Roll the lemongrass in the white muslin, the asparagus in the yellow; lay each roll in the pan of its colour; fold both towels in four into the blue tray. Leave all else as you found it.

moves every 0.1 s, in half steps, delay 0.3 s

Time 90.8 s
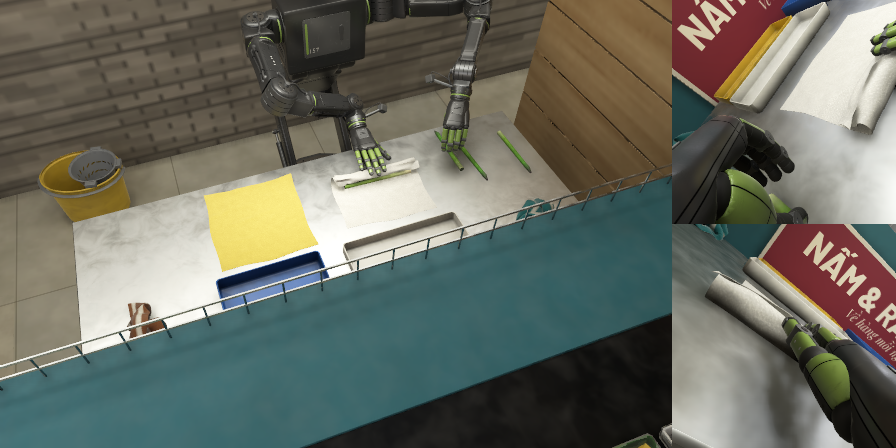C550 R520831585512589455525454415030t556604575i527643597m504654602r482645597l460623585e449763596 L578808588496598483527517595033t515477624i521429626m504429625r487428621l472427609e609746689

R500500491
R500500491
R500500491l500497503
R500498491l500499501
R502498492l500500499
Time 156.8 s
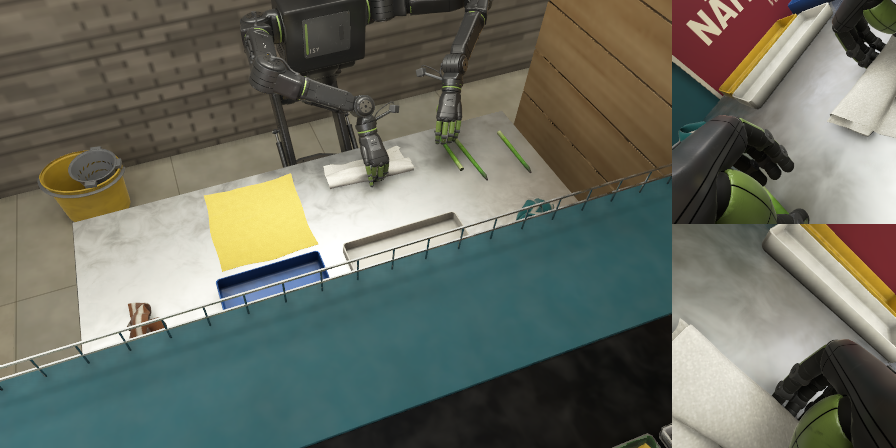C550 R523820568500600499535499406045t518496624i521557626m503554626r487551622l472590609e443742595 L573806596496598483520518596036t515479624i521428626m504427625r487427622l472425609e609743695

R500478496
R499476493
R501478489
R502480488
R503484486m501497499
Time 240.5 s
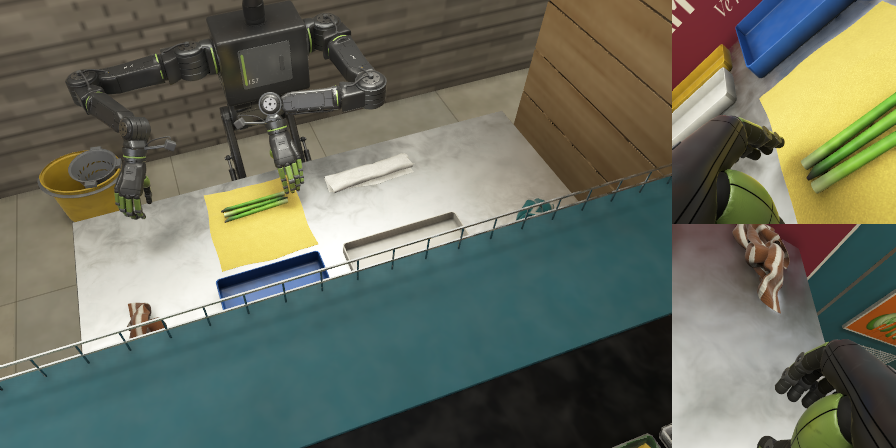C550 R354798520499600498481498402042t515518625i521575626m504575625r487576622l473578609e308755602 L449808556501600499467501594096t515512623i521396625m504394625r488393622l472395602e517758595

L522498500 B495490500
L526498498 B495489500
L526498498500502500500 B494488500
L529498497 B493488501
L528498499 B493487501
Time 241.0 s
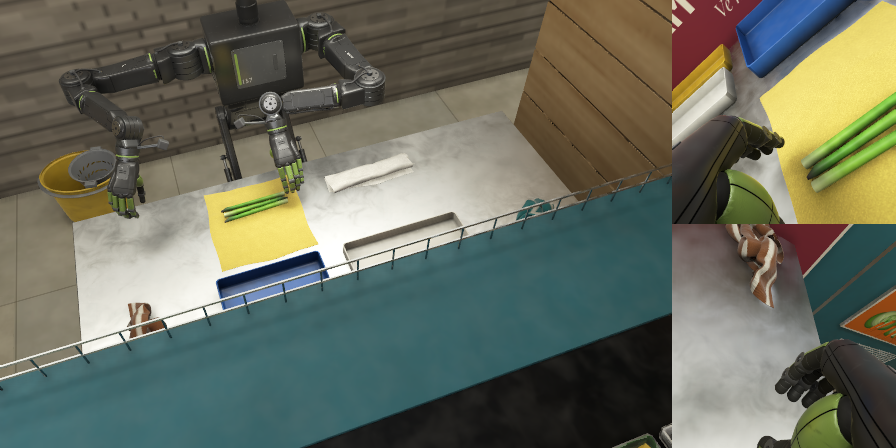C550 R349798521499600498481498402042t515518625i521575626m504575625r487576622l473578609e303755603 L449808557501600499467501594096t515512623i521396625m504394625r488393622l472395602e516758598

L532498499 B493487500
L533498497 B493486500
L531498496 B492486500
L533498497 B492485501
L533498497 B492485501
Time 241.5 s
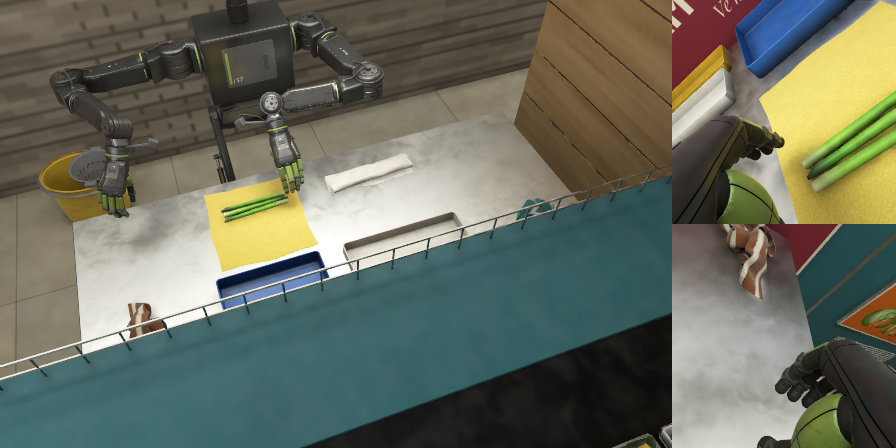C550 R341798522499600498481498402042t515518625i521575626m504575625r487576622l473578609e294755604 L450808557501600499468501595096t515512623i521396625m504394625r488393622l472395602e515757604

L533498497 B492485501
L533498497 B492485500
L533498497 B492485500
L536498496 B492485500
L533498497 B493485501
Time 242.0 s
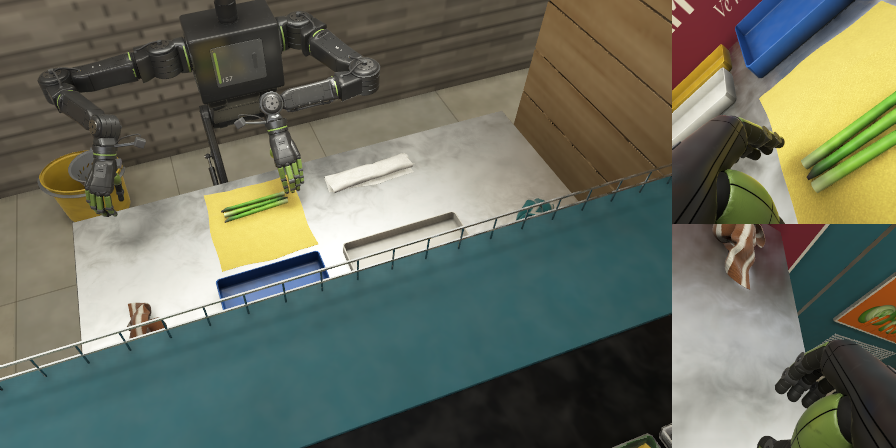C550 R333798523499600498481498402042t515518625i521575626m504575625r487576622l473578609e286755605 L449808557501600499468501595096t515512623i521396625m504394625r488393622l472395602e513757610

L533498497 B493485501
L530498498 B493486500
L529498497 B493487500
L530498500 B493488500
L528498499 B493488501
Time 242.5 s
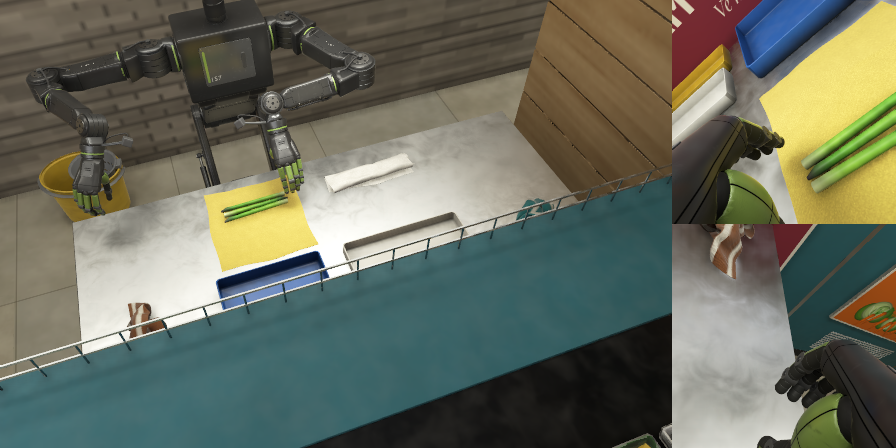C550 R324798524499600498481498402042t515518625i521575626m504575625r487576622l473578609e278755606 L449808556501600499468501595096t515512623i521396625m504394625r488393622l472395602e510757616

L526498498 B494489501
L524498497 B495489500
L522498498 B495490500
L519498499 B495491500
L518498500 B496493501
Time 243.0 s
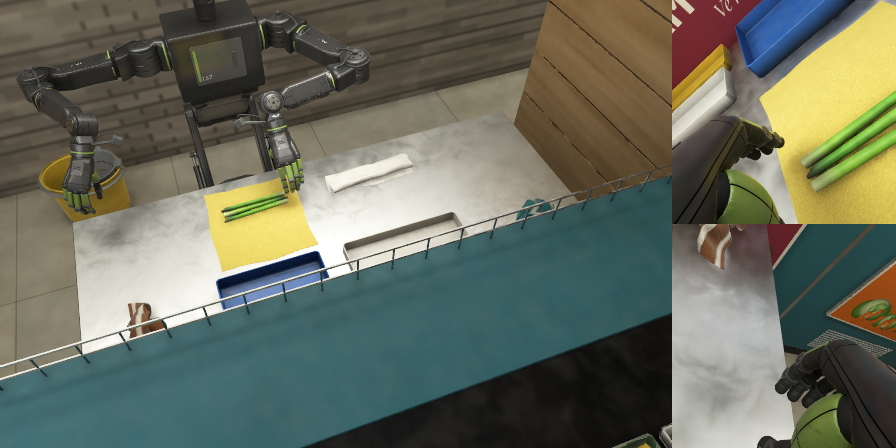C550 R317798526499600498482498402042t515518625i521575626m504575625r487576622l473578609e270755607 L449807557501600499467501595096t515512623i521396625m504394625r488393622l472395602e507757622

L517498502 B497494500
L513500500 B497495500
L510500498 B497496500
L506498501 B498497500
L505496503 B499498500
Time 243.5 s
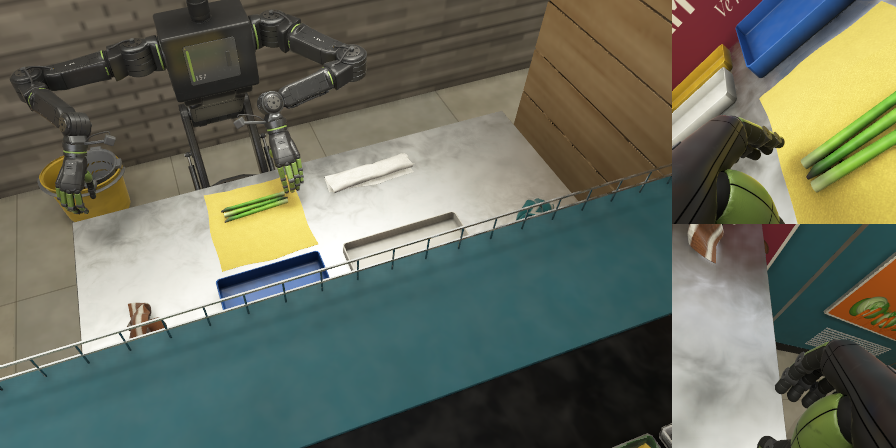C550 R312798526499600498482498402042t515518625i521575626m504575625r487576622l473578609e265755608 L449808557501600499467501594096t515512623i521396625m504394625r488393622l472395602e504757626

hold
L504498502
hold
hold
hold
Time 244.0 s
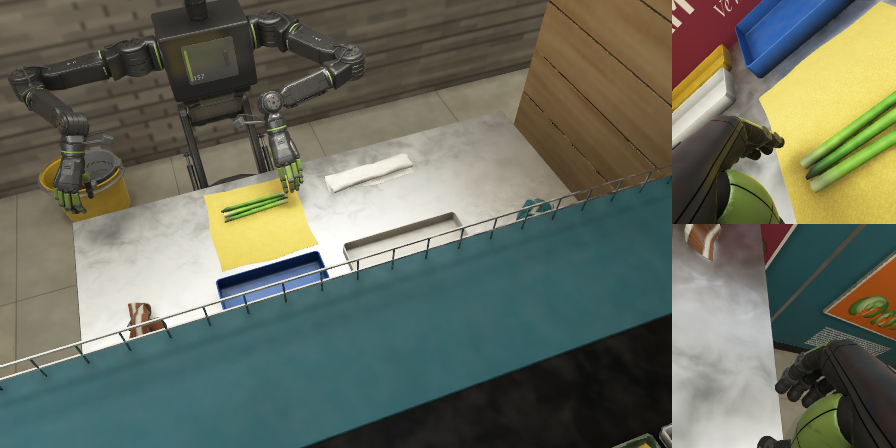C550 R311798527499600498482498402042t515518625i521575626m504575625r487576622l473578609e264755608 L449807557501600499467501594096t515512623i521396625m504394625r488393622l472395602e503757627

R517500507500498500500 L500498504i500499500r500502500l500501501
R537502510500494500500 L502500505t500496501i500502500m500504500r500504500l500503502
R555502515500490500500 L503500506m500502500
R567502519500488500500 L503500508i500504500m500505500r500503500l500503502
R577506520500486500500 L502500510t500496501i500503501m500501500r500504500
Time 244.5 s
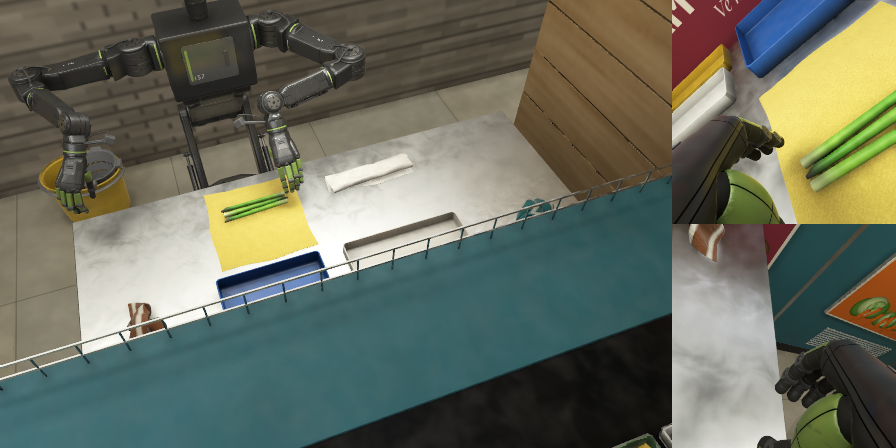C550 R314798527500600498483498402042t515519625i521575626m504575625r487576622l473578609e264755608 L449807557501600499467501594096t515512623i521396625m504394625r488394622l472396603e503757627

R584508521500484500500 L502502510t500492501i500504501m500502500r500507500l500505502
R587506523500484500500 L502502510t500495500i500504500m500505500r500504500l500503501
R589506524500484500500m500499500r500499500 L502502510t500497499r500504500l500502501
R586506525500484500500 L502500510t500497499i500503499m500505500r500504500l500503502
R587506523500484500500e543496448 L502500510t500495500i500504500m500505500l500506503
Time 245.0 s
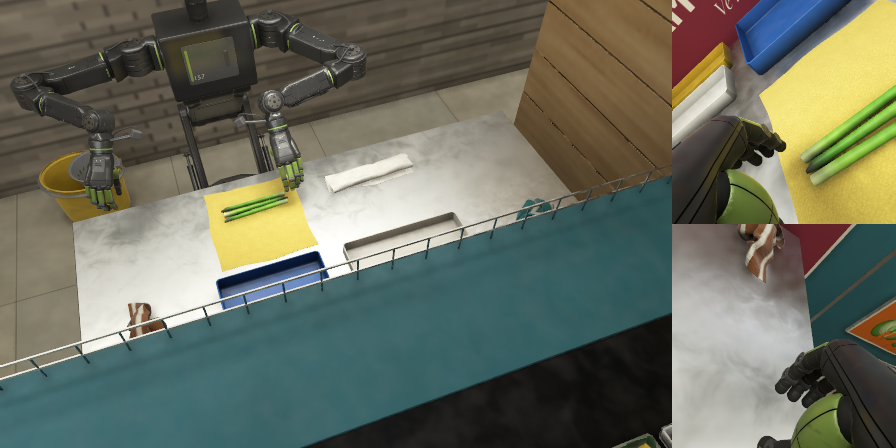C550 R333800532500600498495498400042t515518625i521575626m504575625r487576622l473578609e268755600 L450808558501600499467501594087t515503625i521402626m504399625r488402622l472403606e504757628

R587506523501484498500e545490449 L502500510t500494500i500505500m500505500r500504500l500502501
R589506524501484498500t500501500l500499500e551498445 L502502510t500494500i500506500m500505500r500504500l500504502
R587508523500484500500e555504447 L502502510t500495500i500505500m500505500r500504500l500505501
R587508523500484500500e558504449 L500502509t500495500i500505500m500505500r500504500l500504501
R587508523500484500500e566500451 L500504509t500495500i500505500m500505500r500504500l500505500
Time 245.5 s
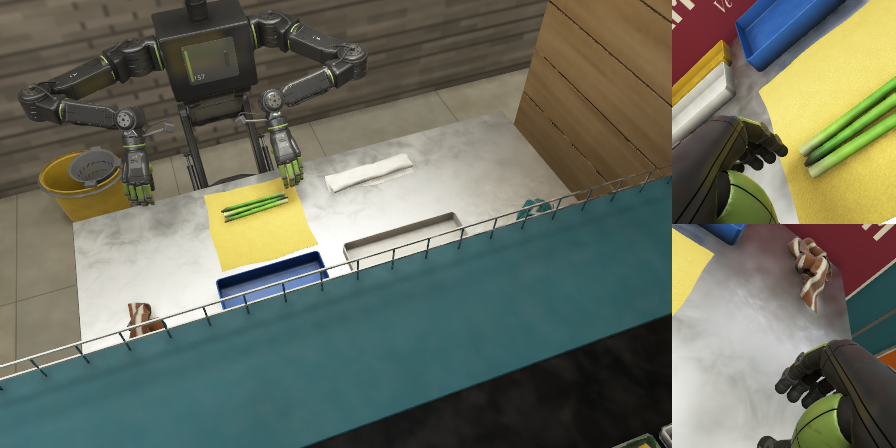C550 R357802537500600499510499401041t515518625i521575626m504574625r487575622l473578609e279754586 L450809561501600499467501594073t515496624i521409625m504408625r488408622l472407608e505757629

R587506523498484499500 L502502510500502500500t500495500i500505500m500505500r500509500l500506500
R586508522498484499500 L502502510t500495500i500505500m500505500r500504500
R583514523501486498500i500499500 L500506509t500496500i500505500m500505500r500505500l500505500
R573526520501490498500 L500512509t500496500i500505500m500505500r499505500l500504500
R560534515500492500500 L500514509t500496500i500505500m500505500l500505500
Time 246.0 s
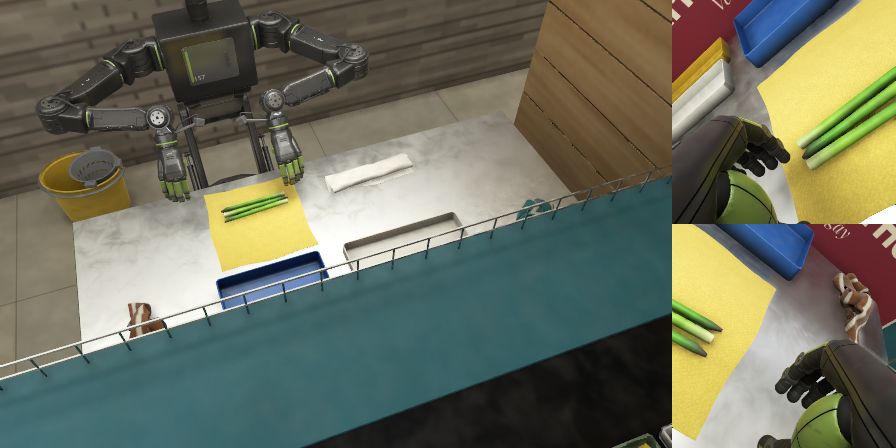C550 R383805543500600498526498404041t515519625i521575626m504574625r487575622l472577609e299755570 L450810563501600499468501595056t515488624i521418625m504416625r488418622l472417609e506758630

R540536510 L500516509t500496500i500504500m500505500r500505500
R523532508 L501516507t500496500m500505500
R509520505 Lt500497500i500502500m500501500
Lt500499500i500501500m500501500
R499498502 Lt500497500i500502500m500501500
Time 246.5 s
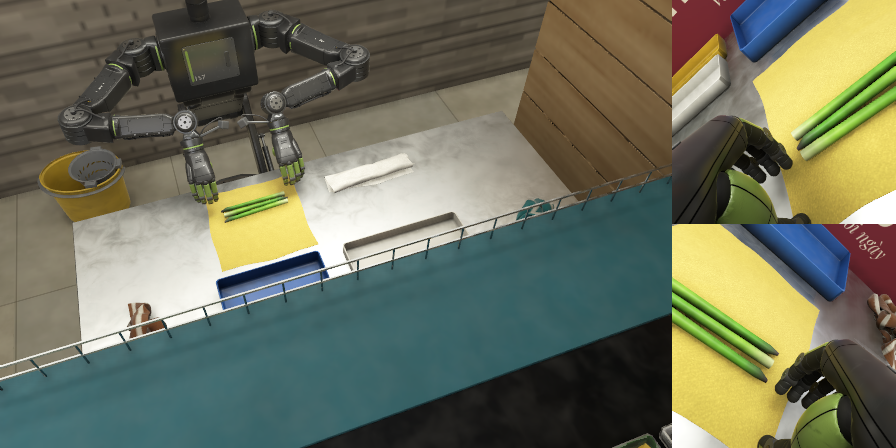C550 R397813546500600499532499405040t515519625i521574626m504574625r487575622l472577609e311758565 L450814564501600499468501595043t515482624i521425625m504424625r487424622l472423609e506760631

L499498502t499500500i501500500
Li500499500
Lt500501500i500499500
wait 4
R497498501 L497498501
hold
L497498501
hold
hold
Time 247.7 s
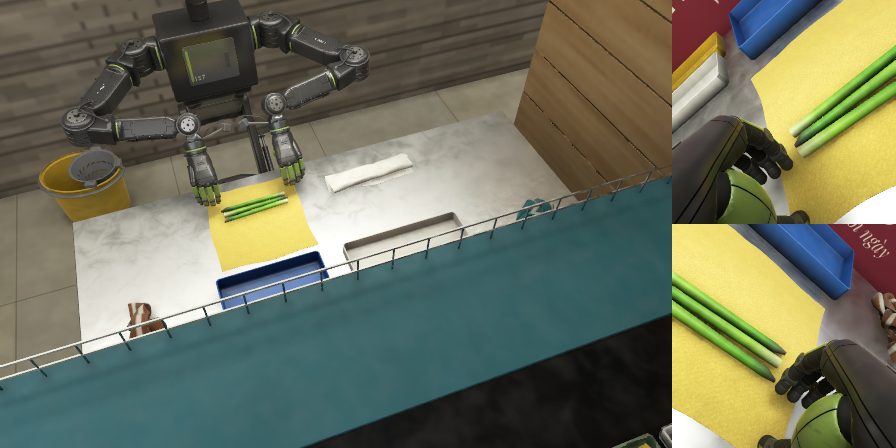C550 R397815547500600499532499405040t515519625i521574626m504574625r487575622l472577609e312760564 L450815564501600499468501595040t515480624i521426625m504426625r488425622l472423609e506761631

R498506504 L501506503
R496516503 L503516504
R496520503501500498500 L503520504
R497518501 L501518503501500503500
R497510501 L499510502
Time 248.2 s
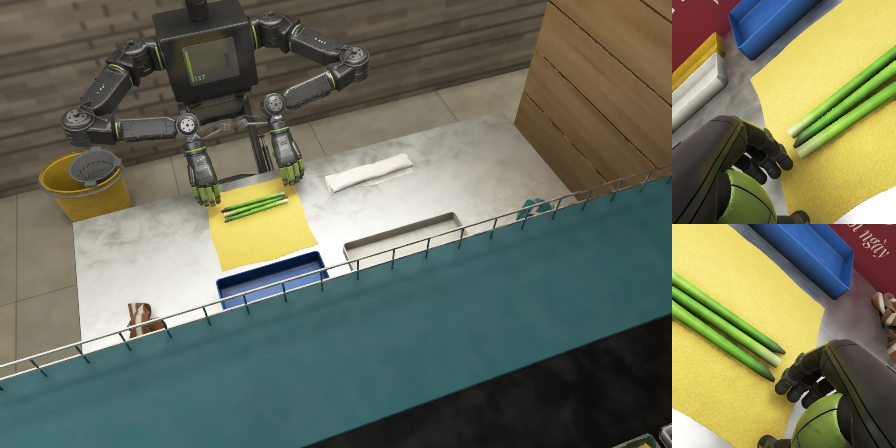C550 R397816547500600499532499405040t515519625i521574626m504574625r487575622l472577609e312760564 L450816564501600499468501595040t515480624i521426625m504426625r488425622l472423609e506761631

hold
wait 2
R499500502 L499500502
R499504502 L499504502
R499506502 L501506503
R501506503 L501506503
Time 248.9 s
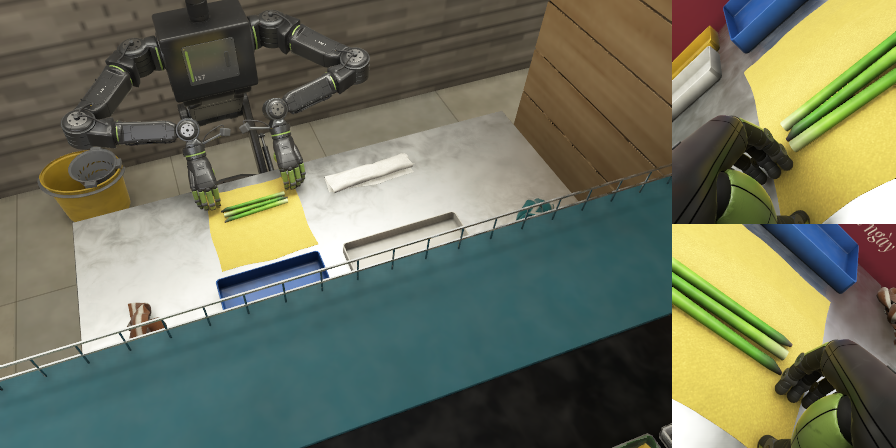C550 R396820547501600499532499405040t515519625i521574626m504574625r487575622l472577609e311762565 L450820565500600499468501595040t515480624i521426625m504426625r488425622l472423609e506763632

R501508503 L499508502
L499508502
Rt501500500
hold
R499506502
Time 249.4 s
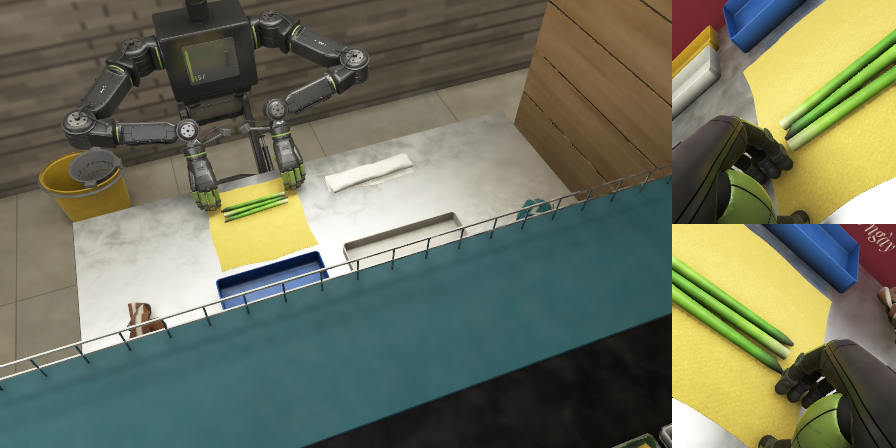C550 R397820547501600499532499405040t514519625i521574626m504574625r487575622l472577609e311763565 L450821565500600499468501595040t515480624i521426625m504426625r488425622l472423609e506764632

hold
Lm499499501
Lt500500501
Rt501501500i501500500
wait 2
Rt501504500i500497500m500499500r500493500l500493500 Lt501496499i500502500m501501500r500507500l500506500
Rt501511498i499494499m500497499 Lt501490498i500504499m501503499
Rt502518496i499491498m500495499 L501506503t501485497i500507499m500504499
Ri500492498m500495499r500497500l500497500 L500506504l501502500
R498506504t501511497i500493498m500495499r500497500l500497500 L500506504t501486497i500508499m500505500r500502500l501502500
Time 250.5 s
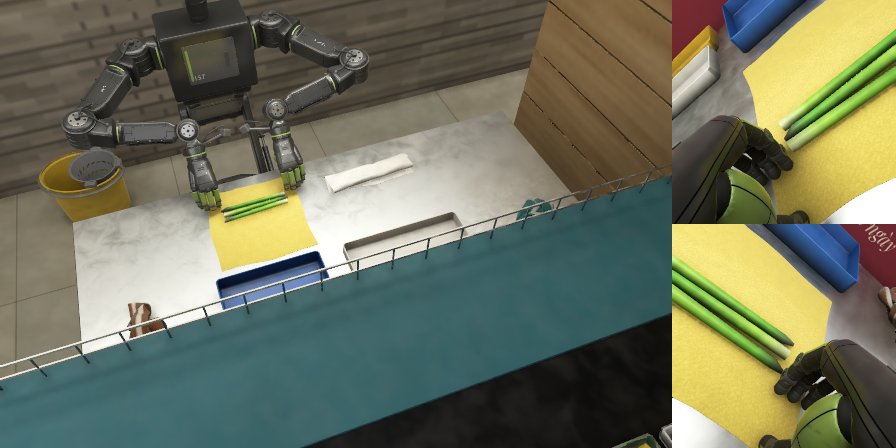C550 R397820547501600499532499405034t515523624i521571625m504573625r487570622l472571609e312763565 L450821564500600499468501595034t515477624i521428625m504428625r488430622l472428609e506764632

Rt500503500i500496500m500497500r500497500l500497500 Lt501491498r500503500l500503500
R498504504500500500500t499498502i500500501m500499501r500497500l500497500 L499506506t500498500i500503500r500504500l500504500
R496506503t499494502r500497500l500497500 Lt499504502m500501501r500504500l500505500
Rt499495502m500500501r500497500l500497500 L498508504t499506502i500500501r500503500
Rt499495502i500502501r500497500 Lt499505502i500499501r500503500
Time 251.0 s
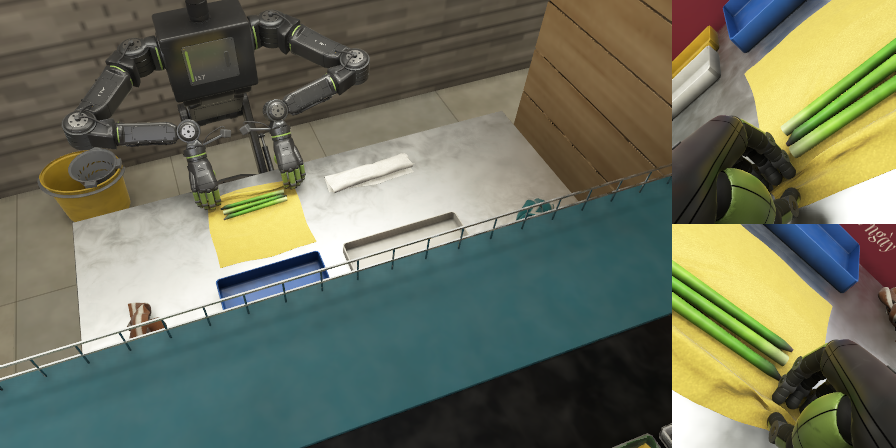C550 R397821547501600498532498405011t516538621i521562623m504566623r487565622l472567609e312763565 L450821564500600499468501595010t516460621i521437624m504434624r488434622l472432609e506764632

R499508502t499495502r500499500 Lt500504501r500501500
Rt499493502i500503501m500501501r500503500l500503500 Lt500506502i500497501m500498501r500498500l500497500
Rt499491502i500505501m500502501r500506500l500506500 Lt500509502i500496501m500497501r500494500l500494500
Rt499490502i500505501m500503501r500506500l500506500 Lt500509502i500495501r500494500l500494500
Rt500490502i500505501 L500508504t500510502i500495501m500497501
R496508503t500489502i500504501m500503501 Lt500510502i500496501m500497501
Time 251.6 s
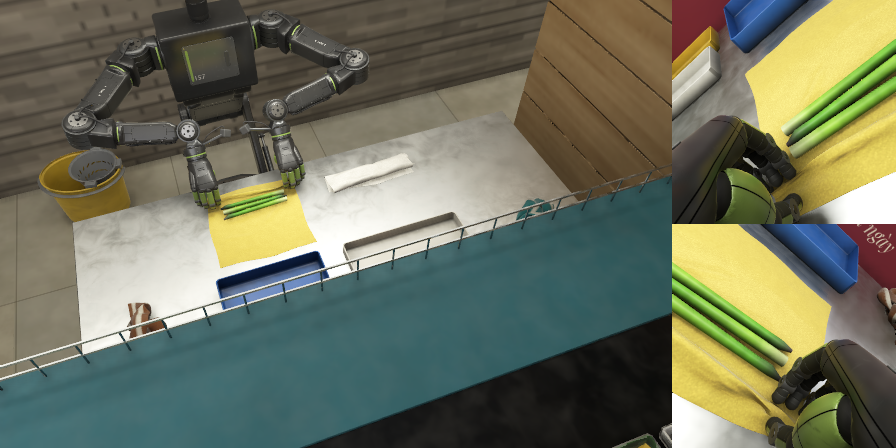C550 R397821546501600498532498405014t516535622i521563624m504565624r487562622l472564609e311763565 L450821564500600498468502595014t515465623i521437624m504435624r488438622l472435609e506764632

Rt500489502 Lt500510501i500497500
R498508504t500490502i500503501 L500508504m500498500
Rt500501500i500499500m500499500r500495500l500495500 Lt500506501i501500500m500500501r500502499l500502500
R498508504t501510498i500494498m500497499 Lt500496500i500503500m500501500r500505499l500506500
Rt502518495i500490497m500495498 Lt501485497i500508499m500504499r500505500l500505500
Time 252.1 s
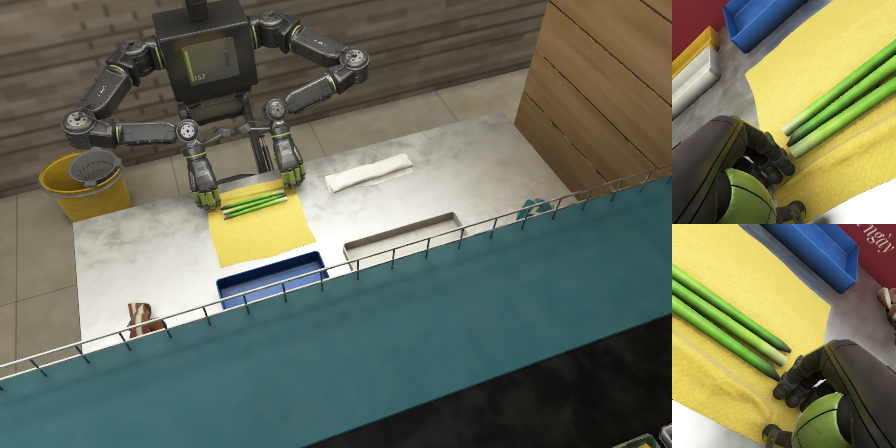C550 R397820546501600498532498405026t515528624i521568625m504568625r487568622l472570609e311763565 L450820564500600499468501595026t515472624i521432625m504432625r488432622l472430609e506764632

Rt502517495i500491498 Lt502475493i499512497m500506498
R499504502t501517494i500491498m500496499r500499500l501499500 L501506503t503475491i499513496m500507498r500502500l500502500
R498504504i500493498m500496499r500498500l501498500 Lt501485494m500505499r500503500l500503500
Rt500506498i500495499m500497500r500497500l500497500 L499504506t500496499i500504499r500503500l500504500
R498506504t500500501i499497500m500499501r500497500l500497500 L500506504t500502502i500502500m500500501r500503500
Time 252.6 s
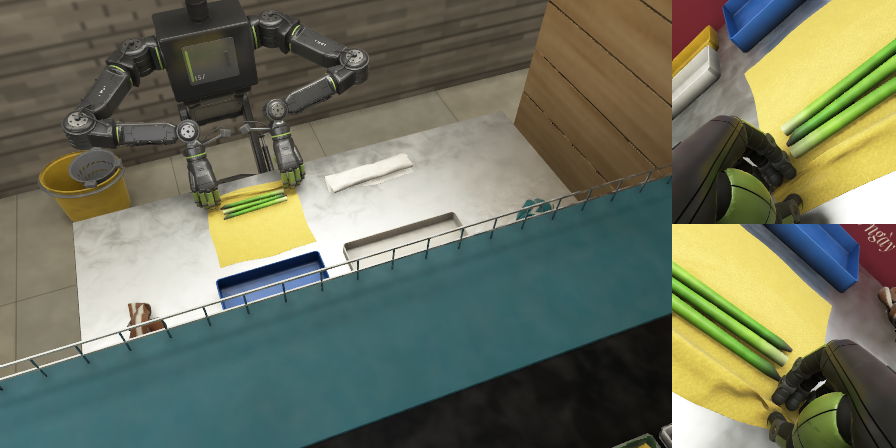C550 R397821546501600498532498405005t517542620i521560623m504564623r487563622l472565609e311763565 L450821564500600499468501595009t516461621i521439624m504436624r488437622l472435609e506764632

Rt500495502i499499500r500497500l500497500 Lt500505502i500501500r500503500l500502500
R498508504t500493503m500500501r500497500l500497500 Lt500507503i500500501m500499501r500503500l500502500
Rt500494503i500501501m500501501l500499500 L498508504r500501500
Rt499493503i500502502r500501500l500501500 Lt499507502i500498501m500498501r500498500l500499500
Ri500505502m500503502r501500500l500500499 Lt499505502i500496501m500498501r500501500l501500500
